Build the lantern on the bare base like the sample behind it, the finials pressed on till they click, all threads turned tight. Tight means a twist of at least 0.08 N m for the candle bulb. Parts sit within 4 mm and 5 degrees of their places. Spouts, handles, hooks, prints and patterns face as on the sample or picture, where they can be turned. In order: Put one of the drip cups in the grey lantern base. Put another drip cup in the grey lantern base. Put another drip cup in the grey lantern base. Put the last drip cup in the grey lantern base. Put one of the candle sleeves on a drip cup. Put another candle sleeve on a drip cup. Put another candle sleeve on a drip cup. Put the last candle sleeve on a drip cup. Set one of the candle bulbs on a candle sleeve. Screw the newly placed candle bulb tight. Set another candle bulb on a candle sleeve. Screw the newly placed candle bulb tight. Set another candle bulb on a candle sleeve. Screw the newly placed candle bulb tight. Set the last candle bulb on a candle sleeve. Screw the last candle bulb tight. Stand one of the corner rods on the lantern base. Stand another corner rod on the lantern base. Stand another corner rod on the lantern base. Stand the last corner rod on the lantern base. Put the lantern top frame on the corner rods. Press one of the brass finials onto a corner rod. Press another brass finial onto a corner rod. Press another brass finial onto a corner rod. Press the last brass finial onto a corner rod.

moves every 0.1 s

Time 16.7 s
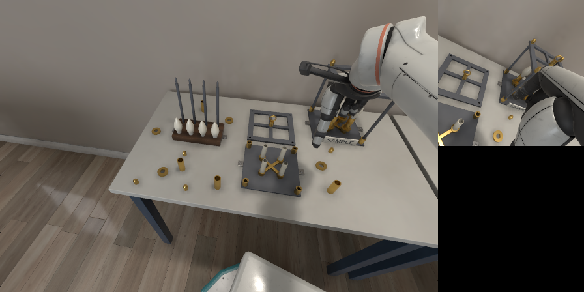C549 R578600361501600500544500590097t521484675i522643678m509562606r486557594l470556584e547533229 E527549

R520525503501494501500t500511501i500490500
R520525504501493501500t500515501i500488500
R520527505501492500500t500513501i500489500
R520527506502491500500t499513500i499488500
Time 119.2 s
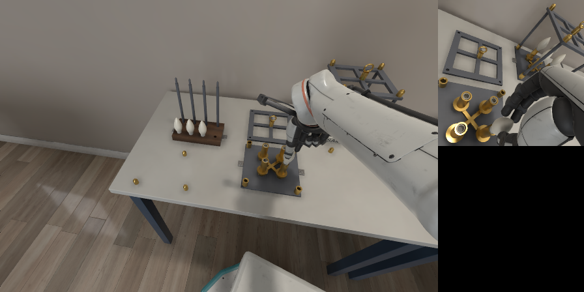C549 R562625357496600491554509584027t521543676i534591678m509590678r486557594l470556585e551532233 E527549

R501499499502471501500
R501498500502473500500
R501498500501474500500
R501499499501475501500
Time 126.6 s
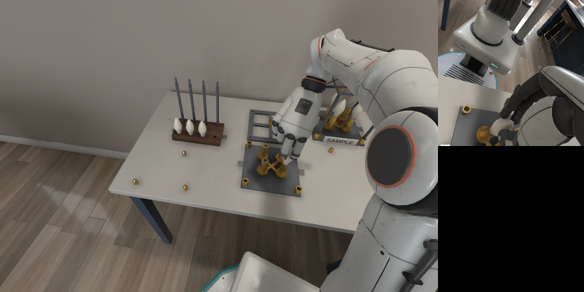C549 R563625357504600508452509413020t521546676i534586678m508588678r486561580l469559572e557540282 E527549

R500500499500450499500i500506500r500496504l500498505
R500500499500446499500m500502500r500497509
R500499499500445499500r500500507l501498508
R500498499500445499500r500500504l501499505
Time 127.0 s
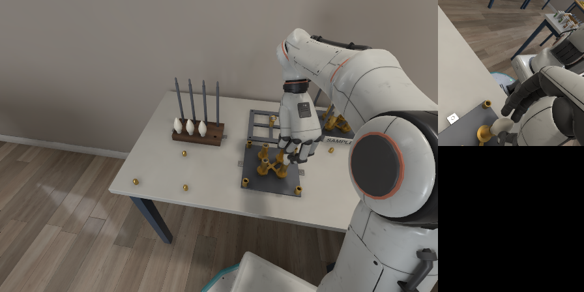C549 R563625357496600509530510405027t521543676i534591678m509591678r486558588l469556580e552539281 E527549

R500499498499444499500r500500503l500500504
R501499498500444498500r500500503l500500502
R501499499500444499500r500500503l500500502
R500498499500445499500r500500503l501500502
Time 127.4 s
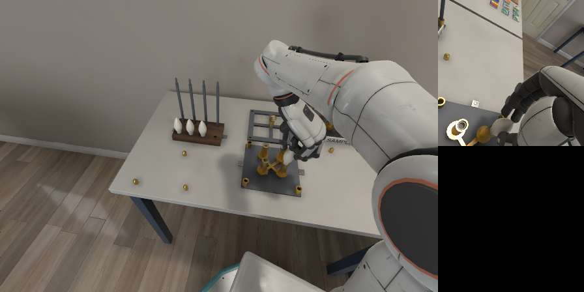C549 R563625357491600503591509460027t521543676i534591678m509591678r486558591l469556583e548534267 E527549

R500498499501446499500l501500502
R500498499501447500500r500499502l501499501
R500499498501448500500
R500499498502451500500
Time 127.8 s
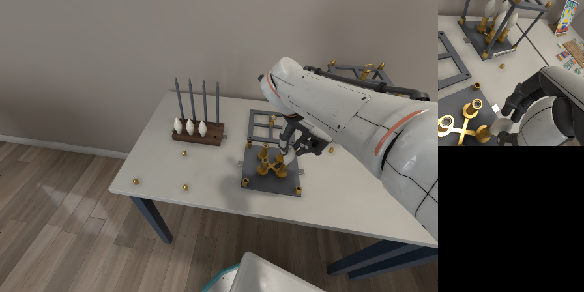C549 R562625357492600495592510537027t521543676i534591678m509591678r486557594l470555584e551531247 E527549

R500499499502454500500
R500498499502459500500
R500498499502462500500
R501498499502466500500
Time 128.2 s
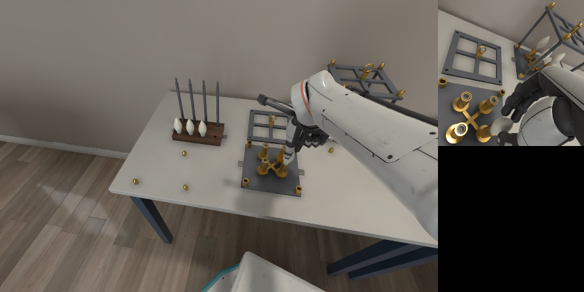C549 R562625357496600492555509583027t521543676i534591678m509591678r486557594l470555584e551532233 E527549

R501499499501470501500
R501499499501473501500
R501499500502475501500
R501499499501476501500
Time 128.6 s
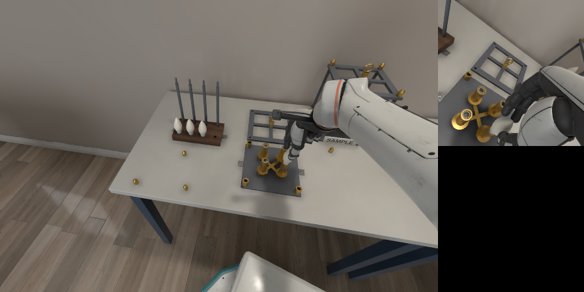C549 R563625357499600491517509598027t521543676i534591678m509591678r486557594l470555584e549533230 E527549

R501499499501476501500
R500499500501475501500
R500500500501475501500
R500500500500475501500
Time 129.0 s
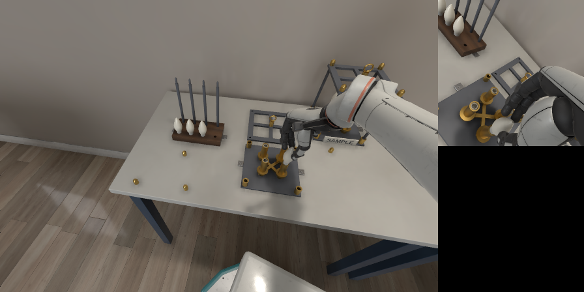C549 R563625357503600491480509598027t521543676i534591678m509591678r486557594l470555584e548532233 E527549

R501499500500472501500
R501499499500471501500
R500500499500468501500
R500500500500465501500
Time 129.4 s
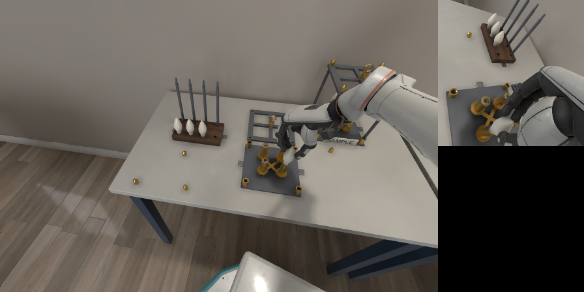C549 R563625357507600494438509578027t521543676i534591678m509591678r486557594l470555584e550531242 E527549

R500500500500461501500
R501500499499459501500
R500500499498457501500
R500500500498453501500
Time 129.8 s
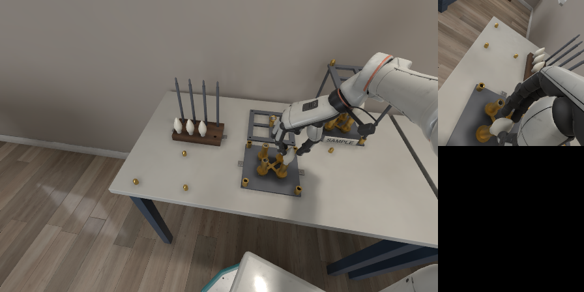C549 R563625357510600499404509526027t521543676i534591678m509591678r486557594l470555584e556532257 E527549

R500500500499453501500
R500500499499468501500
R500500499498488500500
hold
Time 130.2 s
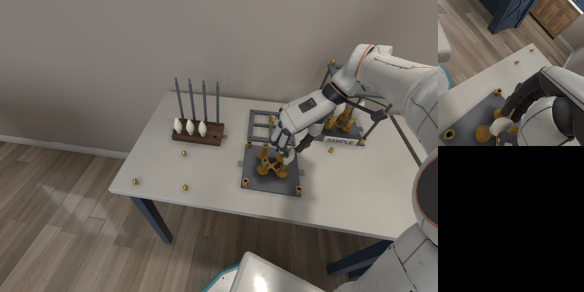C549 R563625357509600503401509488027t521543676i534591678m509591678r486557594l470555584e559535269 E527549

R500499499
Ri500498500m500498500
R501500499t500504500i500495500m500495500
R501501499m500495500
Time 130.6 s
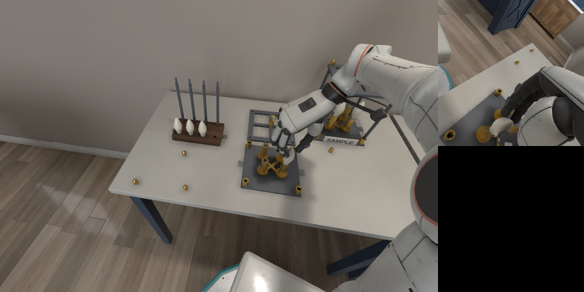C549 R563625357509600501401509488022t521545676i534588678m508588678r486557594l470555584e559535270 E527549

Ri499495500m500495500
R500500498t500503501i499495500m500495500
Ri500499500m501500500
R501500499500501500500t500504500
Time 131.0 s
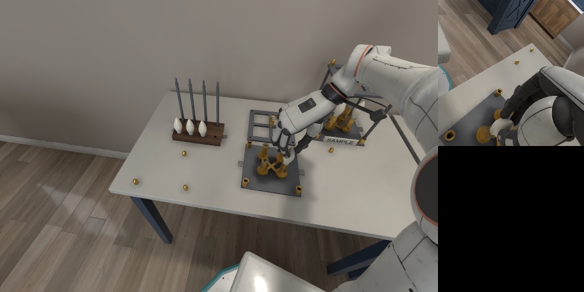C549 R563625357509600501401509488016t521547677i534584678m509585679r486557594l470555584e559535269 E527549

R501500499500516500500t500506498i500496499m500496498r500500499
R500500499500536500500t501513495i498491497m499490496r500500496l500501497
R500499498500546500500t502520493i498487496m499486495l501500496
R501499498501547500500t503521493m499487495r500500496l501501496
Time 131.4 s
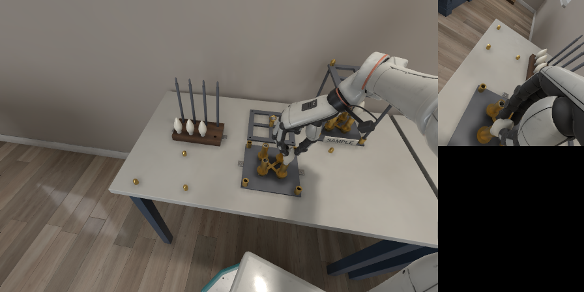C549 R563626357508600495409509540014t521549676i534582678m509585678r486557590l470556581e557533260 E527549

R501499498502544500500r500500496l501501496
R501499498501541499500i498491497r500500496
R501499498501539499500t504521493r499501496l500501497
R501500498501536499500m500487494r499501496l500501497
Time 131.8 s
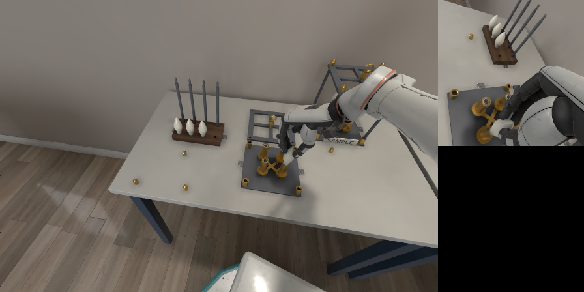C549 R563626357505600492442509581013t521549676i534582678m508585678r486557586l470557577e551531244 E527549

R501500498501533499500
R501500498500530499500r500501496l500501497
R500499498500527499500
R500500498500526499500
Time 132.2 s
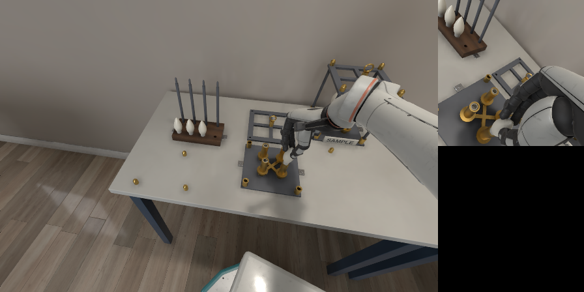C549 R563626357501600491484509598013t521549676i534582678m509585678r486558581l469559574e548532234 E527549

R500500498500525499500r500502498l500501498
R500500498500525499500
R500499498499525499500
R500500498499525499500r499502499
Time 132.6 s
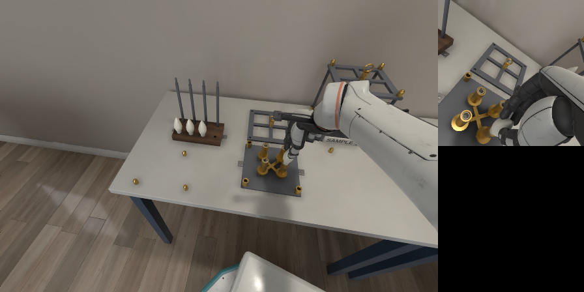C549 R563626357498600492527508596013t521549676i534582678m509585678r486560579l469560572e549533230 E527549

R500500498499526500500
R500500498499527500500
R500500498499530500500
R500500498499534500500
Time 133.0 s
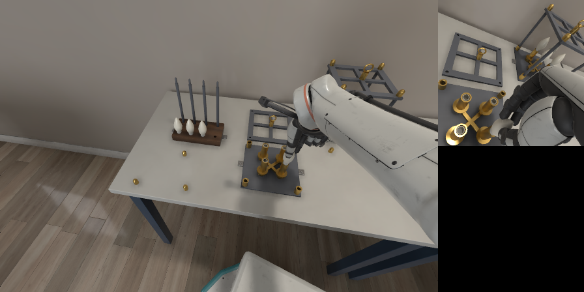C549 R563626357495600494559508580013t522549676i534582678m509585678r486561579l469560572e551532231 E527549

R500500499498536500500
R500500499498542500500
R500500499498547500500
R499500499499550500500
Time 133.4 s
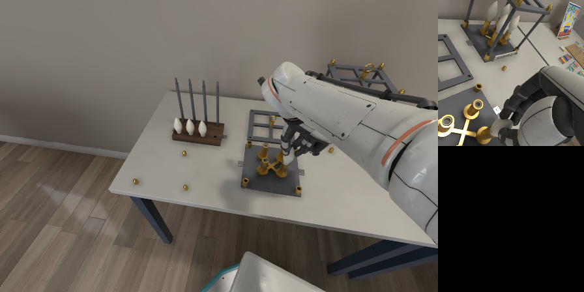C549 R563626357492600499595508531013t522549676i534582678m509585678r486561579l469560572e551531244 E527549

R499500499499552501500
R500500499498554501500
R500500500498555501500
R500500500499555501500
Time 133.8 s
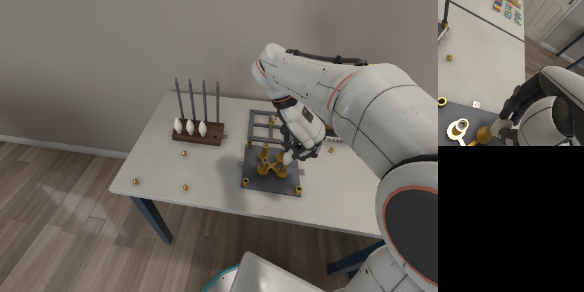C549 R563626357494600505588508453013t521549676i534582678m509585678r486561579l469560572e548534265 E527549

R500500499499555502500
R499500499500556502500
R499500499500556502500t506521493m499486494
R499500499500557502500
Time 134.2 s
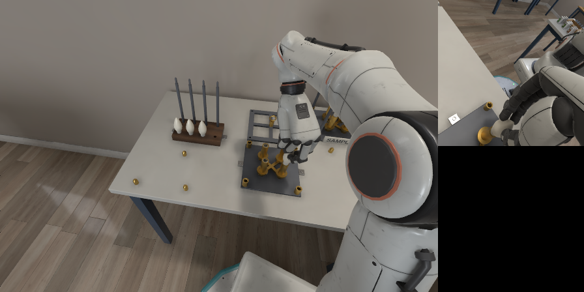C549 R563626357500600509514509401011t515550676i534579677m509586679r486561579l469560572e551539281 E527549

R499500499500556502500t511520493i498494498m499484493
R498500499501554502500t515520494
R498501500501551502500
R500501500501536501500
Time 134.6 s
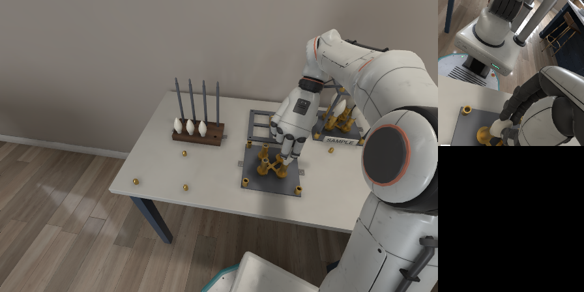C549 R563625357506600506441508419009t518552675i534579677m509585678r486561579l469560572e557541284 E527549

hold
R501502499502503501500
Rt513519494i498494498
hold
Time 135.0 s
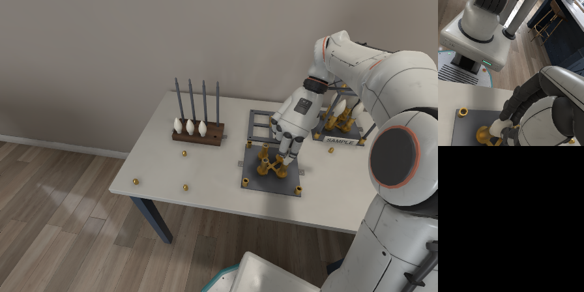C549 R563625357506600507436509423009t518552675i534579677m509584678r486561579l469560572e558540282 E527549

Rt512517495m499487495
Rt505507498i499497499m499494498
R501501499t500499500i500501500m500501500
R501492499t500499500
R500479499t500498500i500502500m501502500
R495468499500496500500t500498500i500502500m500503500
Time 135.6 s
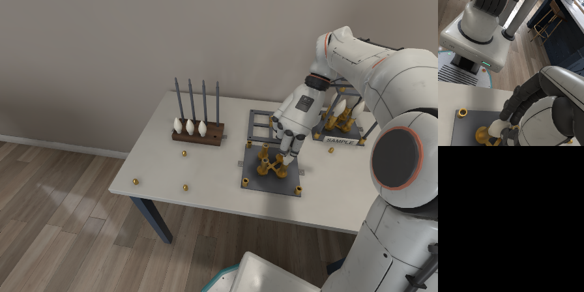C549 R563623357505600507436509423011t518551676i534580677m509585678r486561579l469560572e558540281 E527549

R489464497500490500500t501493500i500509500m500507500r500498505l501498505
R476469496499482500500t503487501i500514501m500512500
R462478495499473500500t503486501i500515501m500511500r500497510l501497508
R454494498498465500500l500499505
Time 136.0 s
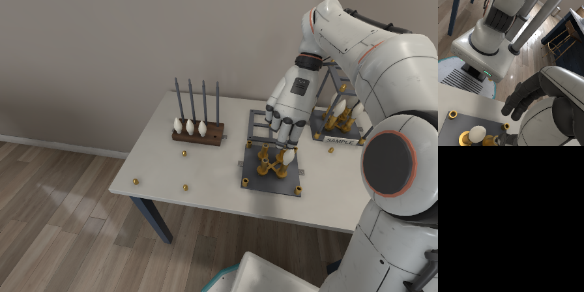C549 R553609356503600508458508410036t520538676i534594678m509597678r486559585l469557577e553539280 E527549

R451507502497460500500r500500505l500500504
R454515509497458500500i500502500r500500503l501500502
R459517514497458500500r500500503l501500502
R463515519498458499500l501500502
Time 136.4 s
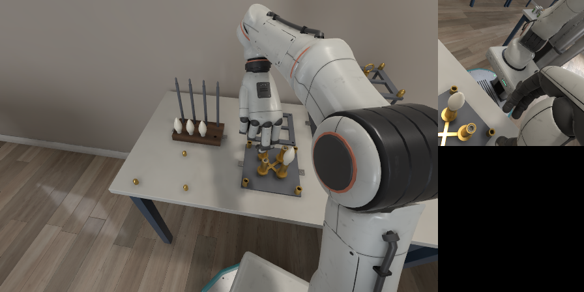C549 R533613360499600504519505402044t521534676i534599678m509599678r486558592l469556582e543543287 E527549

R465513522499457499500r500499502l500500502
R468511524499458499500t501500500
R469510526499457499500l501499501
R470509528500458499500l501499501
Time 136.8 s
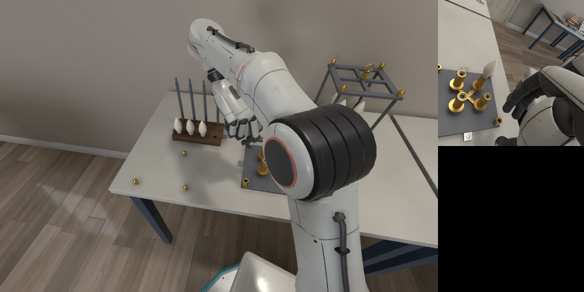C549 R521618369499600501569501427044t521534677i534599678m509599678r486557594l469556584e531549293 E527549

R470508529500457499500
R470508530501457499500
R470508531502457499500
R469508533502458499500
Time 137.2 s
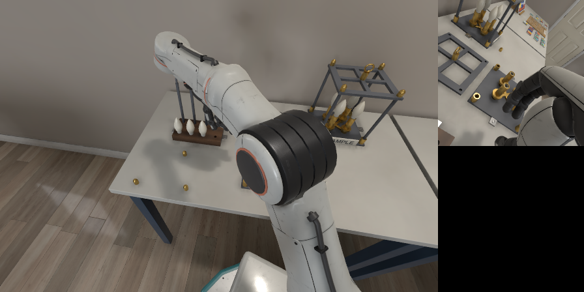C549 R508623382502600498599498483044t521534677i534599678m509599678r486557594l470555585e523552293 E527549

R467509536502458499500
R466510537503460500500
R466511537503463501500
R472511531503472501500
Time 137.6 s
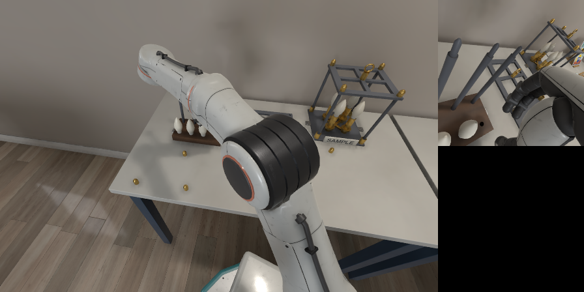C549 R493628398506600499590495543044t521534677i534599678m509599678r486557594l470555585e519554294 E527549

R479511524504481501500
R488506514504490502500
hold
R501499501502499502500
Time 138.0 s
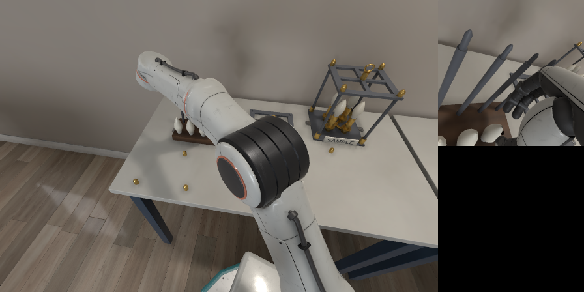C549 R485632407506600502576494564044t521534677i534599678m509599678r486557594l470555585e518555295 E527549

hold
R501499499
hold
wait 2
R501498500
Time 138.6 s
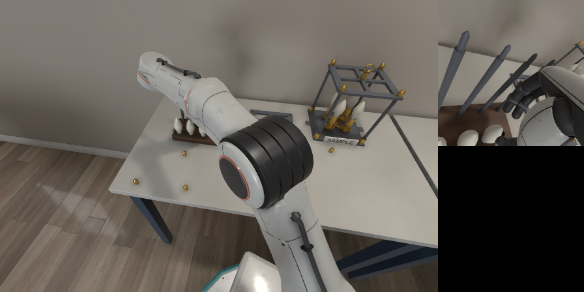C549 R485632407505600504576494565044t521534677i534599678m509599678r486557594l470555585e518555294 E527549

hold
R501499499
hold
hold
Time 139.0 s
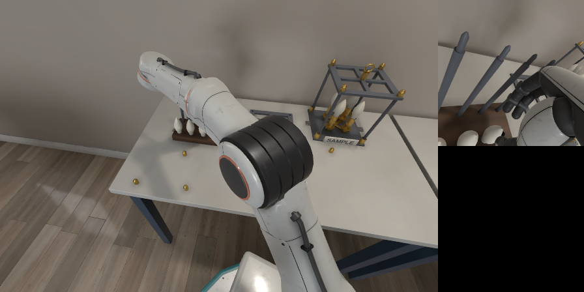C549 R486632407505600504576494565044t521534677i534599678m509599678r486557594l470555585e518555294 E527549

R501508499
R501517498500501500500
R501524498
R501525499
